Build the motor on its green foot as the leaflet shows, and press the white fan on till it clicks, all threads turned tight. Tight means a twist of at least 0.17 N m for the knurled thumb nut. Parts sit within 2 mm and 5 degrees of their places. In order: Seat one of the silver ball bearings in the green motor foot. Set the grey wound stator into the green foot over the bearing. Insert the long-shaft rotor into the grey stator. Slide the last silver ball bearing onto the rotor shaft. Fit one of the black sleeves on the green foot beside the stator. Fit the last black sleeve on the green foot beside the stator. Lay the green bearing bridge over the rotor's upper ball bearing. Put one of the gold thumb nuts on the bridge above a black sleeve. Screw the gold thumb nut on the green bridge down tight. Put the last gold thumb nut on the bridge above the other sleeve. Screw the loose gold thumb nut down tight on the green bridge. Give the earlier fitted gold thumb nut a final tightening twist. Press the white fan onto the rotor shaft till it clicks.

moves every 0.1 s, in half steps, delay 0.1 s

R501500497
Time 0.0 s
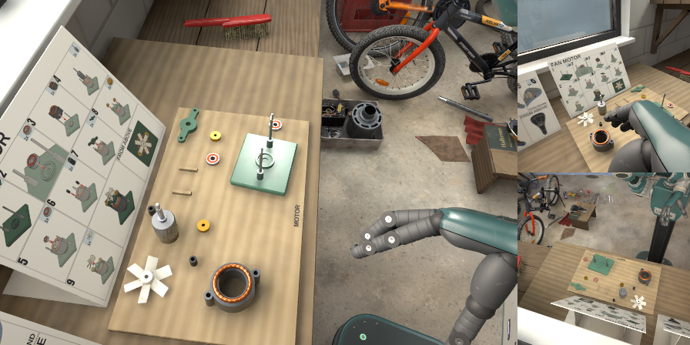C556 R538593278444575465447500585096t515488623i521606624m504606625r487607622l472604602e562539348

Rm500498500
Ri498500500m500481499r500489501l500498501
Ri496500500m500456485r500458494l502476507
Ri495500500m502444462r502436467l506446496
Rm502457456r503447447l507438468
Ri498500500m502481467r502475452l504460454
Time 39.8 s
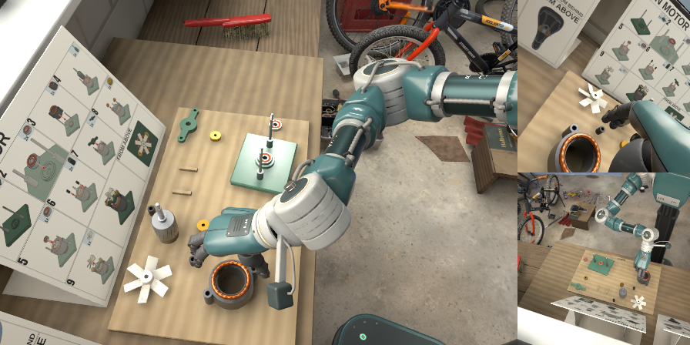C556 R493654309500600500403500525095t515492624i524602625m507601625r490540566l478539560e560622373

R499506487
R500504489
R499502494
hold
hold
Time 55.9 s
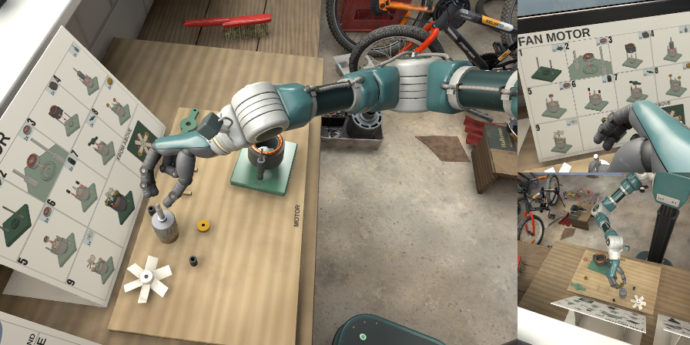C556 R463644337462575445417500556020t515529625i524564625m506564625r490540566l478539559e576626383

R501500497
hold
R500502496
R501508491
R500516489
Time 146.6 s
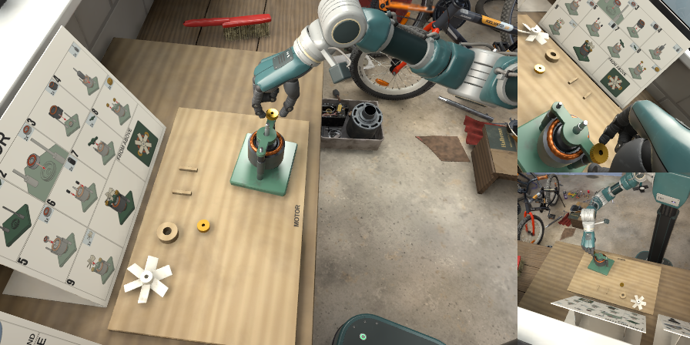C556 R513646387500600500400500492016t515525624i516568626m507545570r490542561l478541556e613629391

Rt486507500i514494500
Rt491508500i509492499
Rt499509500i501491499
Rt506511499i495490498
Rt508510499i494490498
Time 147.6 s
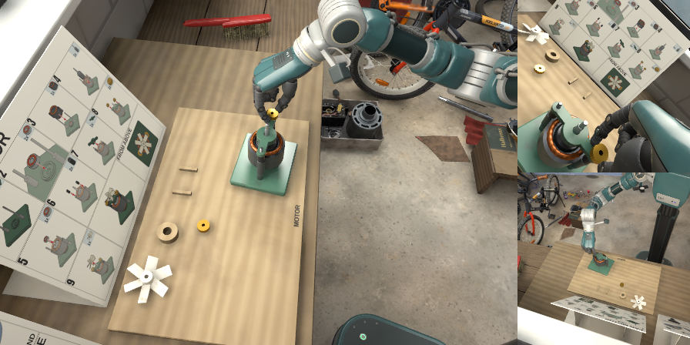C556 R513646387500600500400500492004t504533624i527559626m507545570r490542561l478541556e613629391

Rt511507497i494494497
Rt510508497i494493497
Rt509509497i495492497
hold
Rt502498500i497502500
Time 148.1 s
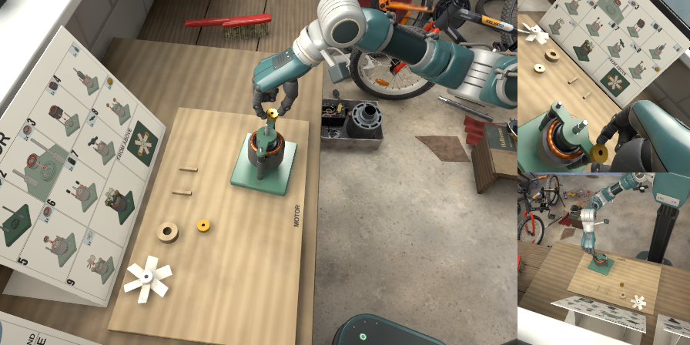C556 R513647387500600500400500492010t513530624i518564625m507545570r490542561l478541556e613629391

Rt501495500i499505500
Rt500495500i501505500
Rt495497500i506502500
Rt488501500i511498500
Rt485506500i514494500
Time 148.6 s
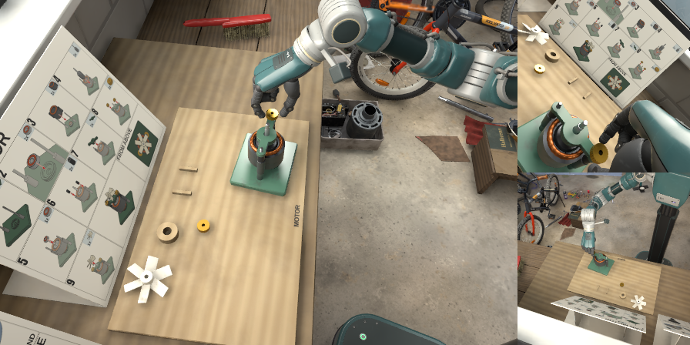C556 R513646387500600500400500492017t515525624i517569625m507545570r490542561l478541556e613629391

Rt488508500i511492500
Rt496509500i504492500
Rt503510500i497491499
Rt508511499i494490497
Rt509506500i495493498
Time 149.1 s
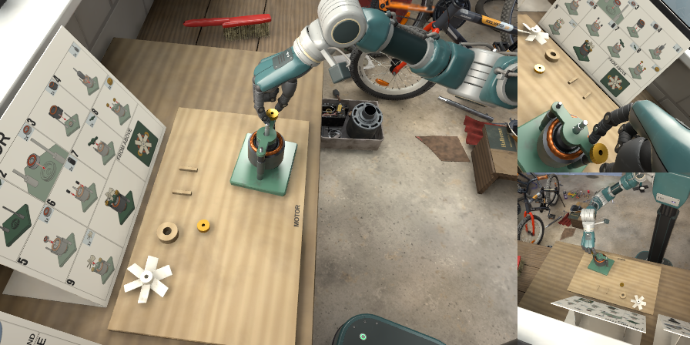C556 R513646387500600500400500492002t501535624i530559625m507545570r490542561l478541556e613629391

hold
Rt509505499i495494498
Rt509505498i494494497
Rt510506498i494494497
Rt511507498i494494497
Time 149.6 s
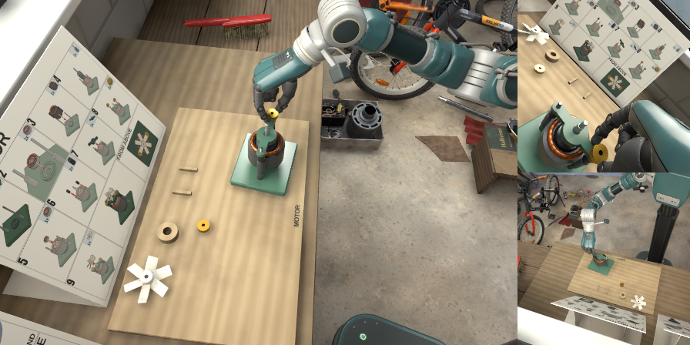C556 R513646387500600500400500492005t504533625i526560626m507545570r490542561l478541556e613629391

Rt510508497i494493497
Rt510508497i495492497
Rt508509497i496491497
Rt504499500i497501500
Rt502496500i499504500
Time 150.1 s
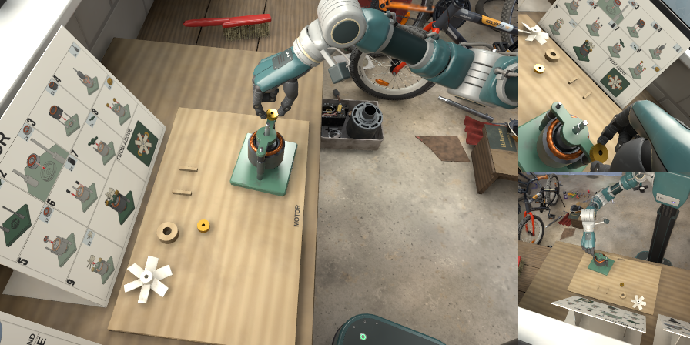C556 R513646387500600500400500492010t514530624i517564625m507545570r490542561l478541556e613629391

Rt501495500i500505500
Rt497496500i503503500
Rt491499500i509500500
Rt485504500i513496500
Rt485507500i513493500
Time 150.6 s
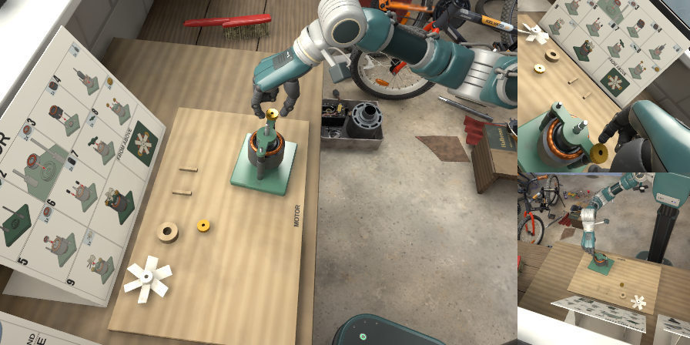C556 R513646387500600500400500492017t512525624i519569625m507545570r490542561l478541556e613629391

Rt492508500i507492500
Rt501510500i500491499
Rt508511499i495489498
Rt509510498i494490497
Rt508505499i495494498
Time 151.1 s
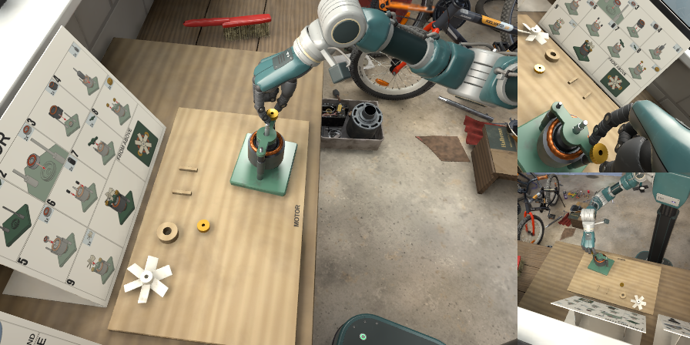C556 R513646387500600500400500492001t501535625i529558625m507545570r490542561l478541556e613629391

Rt508505499
Rt509505499i495495497
Rt510506498i494495497
Rt511506498i494494497
Rt511507498i494493498
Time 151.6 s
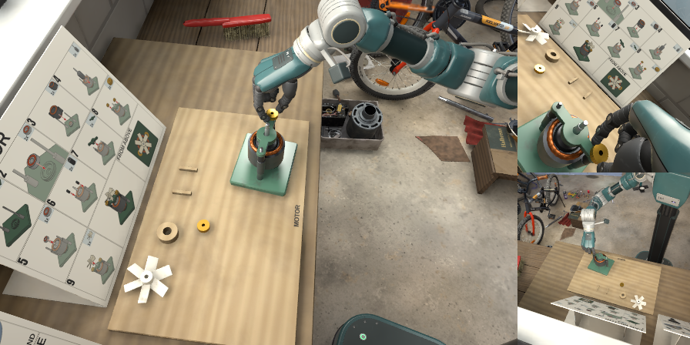C556 R513646387500600500400500492005t505532624i525561625m507545570r490542561l478541556e613629391

Rt510508497i494492497
Rt509509497
Ri497491497
Rt502497500i498502500
Rt501495500i499505500
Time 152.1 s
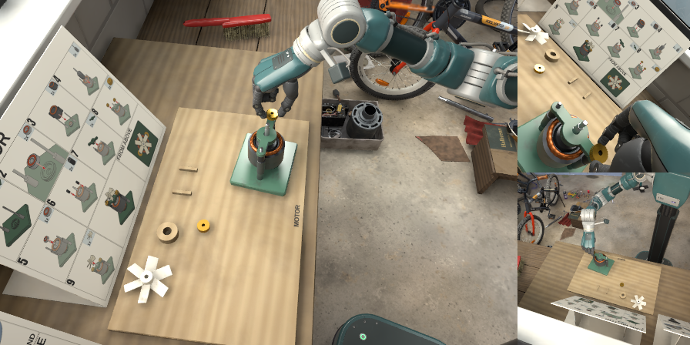C556 R513647387500600500400500492010t515530624i516564625m507545570r490542561l478541556e613629391

Rt498495500i501505500
Rt493498500i507502500
Rt487502500i512498500
Rt485506500i514494500
Rt490508500i510492500
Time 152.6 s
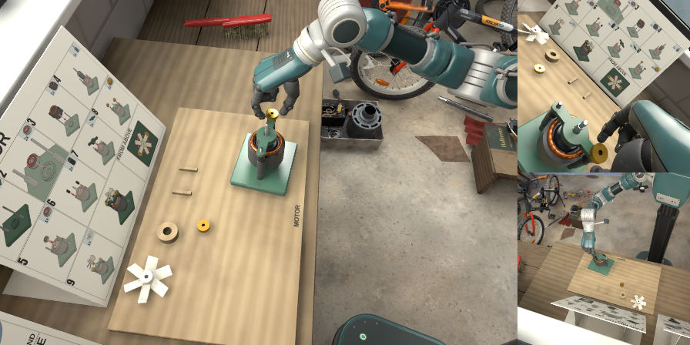C556 R513646387500600500400500492016t509526624i522568625m507545570r490542561l478541556e613629391

Rt498509500i503491499
Rt505510499i496490498
Rt508511499i494489497
Rt508506499i495493498
Rt508505499i495494498
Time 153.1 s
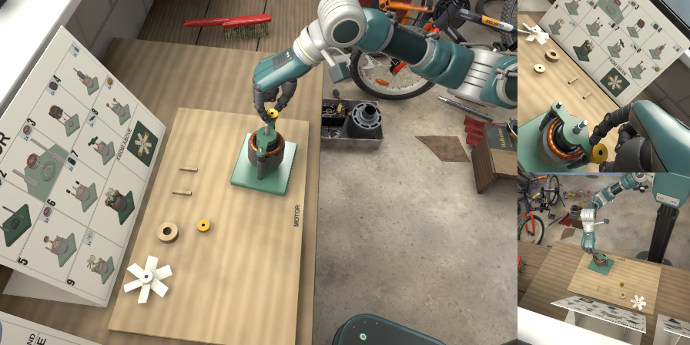C556 R513646387500600500400500492001t502535624i529558625m507545570r490542561l478541556e613629391

Rt509505499i495495498
Rt509505499i494495498
Rt510506498i494494497
Rt511507498i494494497
Rt510508497i494493497
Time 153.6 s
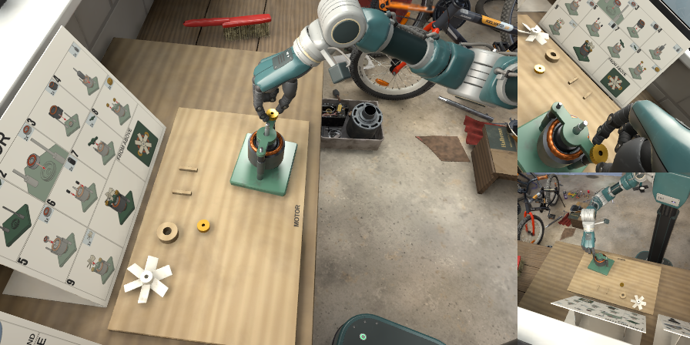C556 R513646387500600500400500492007t506532624i523562626m507545570r490542561l478541556e613629391

Rt509509497i495492497
Rt508509497
Rt503498500i498501500
Rt501495500i499504500
Rt500495500i500505500
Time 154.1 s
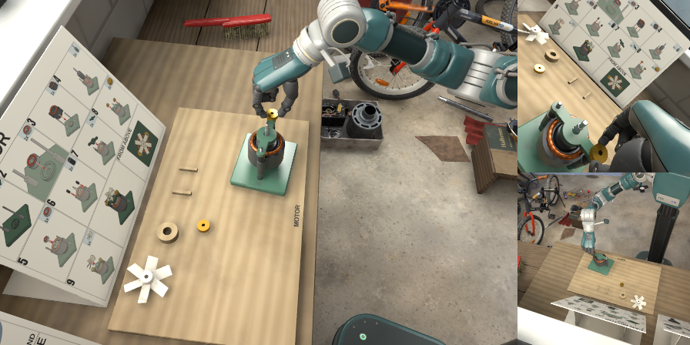C556 R513646387500600500400500492010t515529624i516564625m507545570r490542561l478541556e613629391

Rt496497500i504503500
R501500497t490501500i510499500
Rt485505500i514495500
Rt486507500i512493500
Rt494508500i506492500
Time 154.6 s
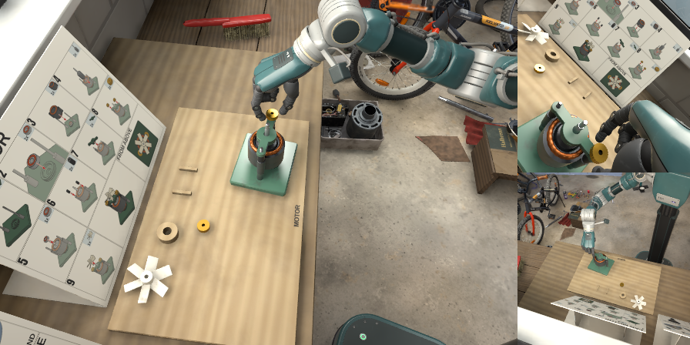C556 R513646387500600500400500492014t506526624i525567625m507545570r490542561l478541556e613629391

Rt502510500i498491499
Rt508511499i494489498
Rt509507500
Rt509505499i496494498
Ri496494497
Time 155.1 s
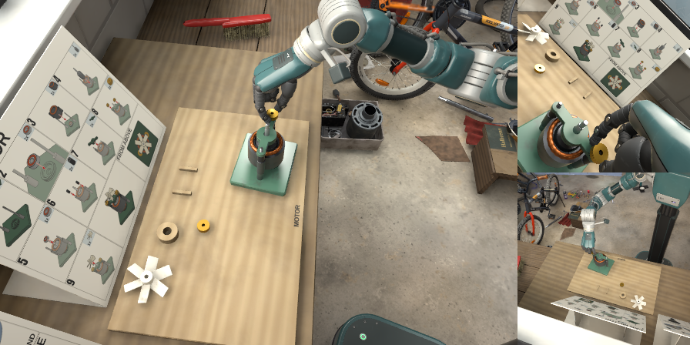C556 R513646387500600500400500492001t502535624i528558626m507545570r490542561l478541556e613629391

Rt509505498i495495497
Rt510506498i494494497
Rt510506498i493494497
Rt510507497i493493497
Rt510508497i494492497
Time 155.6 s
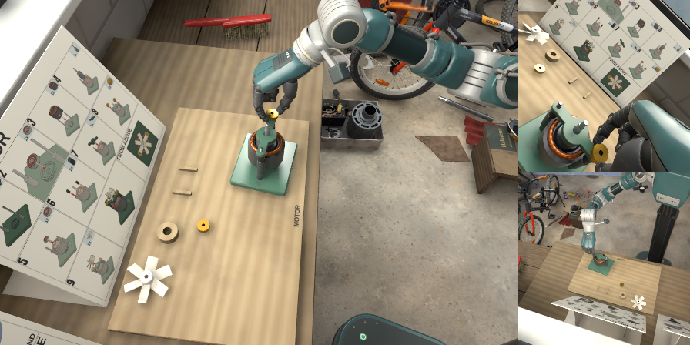C556 R513647387500600500400500492007t508531624i523562625m507545570r490542561l478541556e613629391

Ri496491497
Rt504499500i497501500
Rt502497500i499503500
Rt501495500i500505500
Rt498496500i502503500
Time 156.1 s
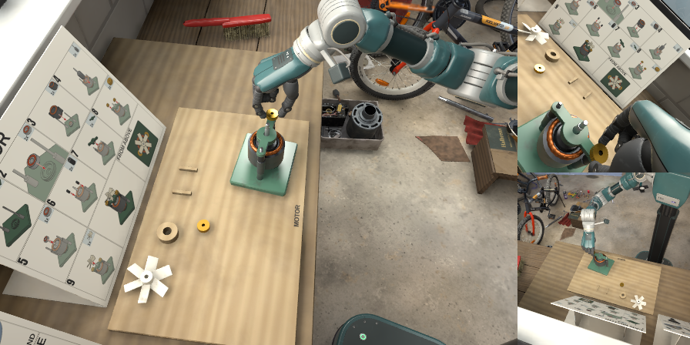C556 R513647387500600500400500492012t515528624i515566625m507545570r490542561l478541556e613629391

Rt491499500i507501500
Rt486503500i512497500
Rt485507500i514493500
Rt491508500i509492500
Rt499509500i501491499
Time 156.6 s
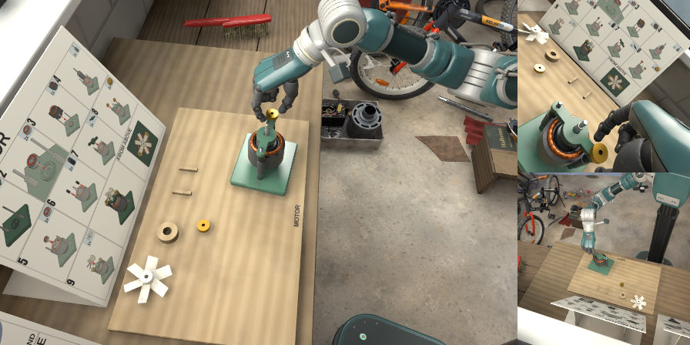C556 R513647387500600500400500492013t503528624i527566626m507545570r490542561l478541556e613629391

Rt506511499i495490498
Rt509510499i494490497
Rt509506499i496493498
Rt509505499i496494498
Rt509505499i495494498
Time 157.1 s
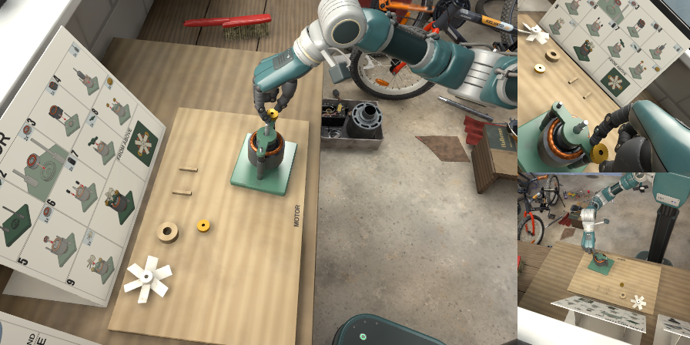C556 R513647387500600500400500492001t502535624i528558625m507545570r490542561l478541556e613629391

Rt510505498i494495497
Rt510506498i493494497
Rt510507498i493494497
Rt510508497i494492497
Rt509509497i495491497
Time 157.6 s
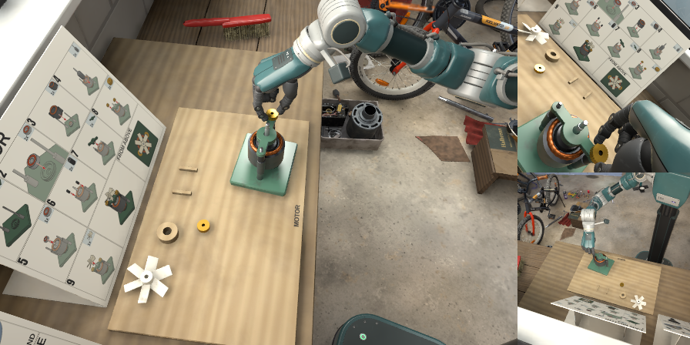C556 R513647387500600500400500492008t509531624i521563625m507545570r490542561l478541556e613629391

hold
Rt503498500i498502500
Rt501495500i500505500
Rt499495500
Rt494497500i505502500
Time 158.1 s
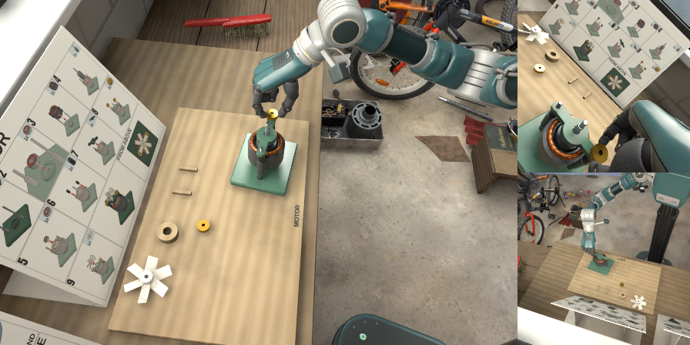C556 R513647387500600500400500492013t516528624i515566625m507545570r490542561l478541556e613629391

Rt488501500i511498500
Rt485506500i514494500
Rt488508500i511493500
Rt496509500i504492500
Rt504510499i498491498
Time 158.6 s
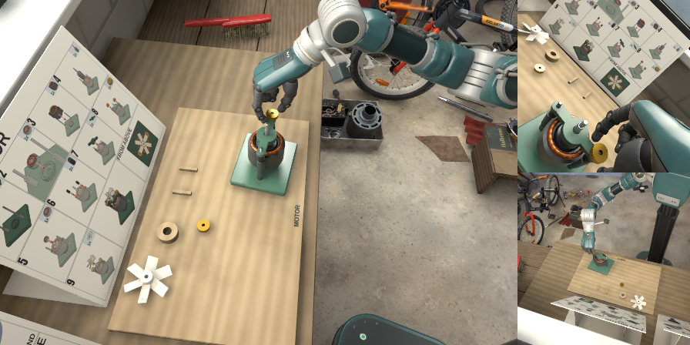C556 R513647387500600500400500492010t500529624i529564625m507545570r490542561l478541556e613629391

Rt508511499i494489497
Rt509506500i495493498
hold
Rt509505499i495494498
Rt510505498i495494497
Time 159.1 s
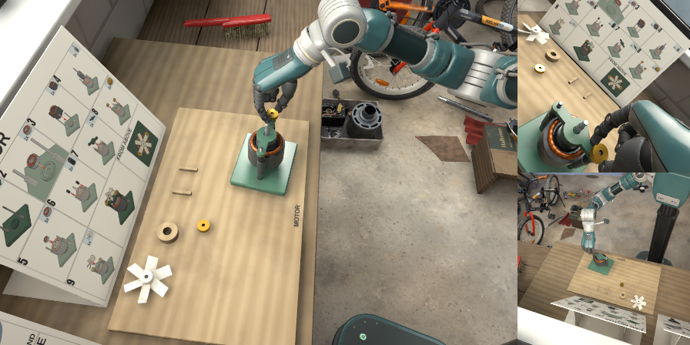C556 R513646387500600500400500492002t503535625i528559625m507545570r490542561l478541556e613629391

Rt510506498i494494497
Rt511506498i494494497
Rt510507497i493493497
Rt510508497i494492497
Rt508509497
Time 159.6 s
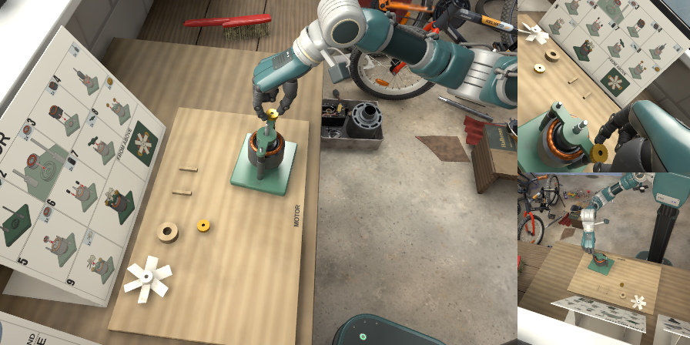C556 R513647387500600500400500492009t510531624i520563625m507545570r490542561l478541556e613629391

Rt503499500i497501500
Rt501496500i499504500
Rt501495500i500505500
Rt497496500i503503500
Rt491499500i509500500
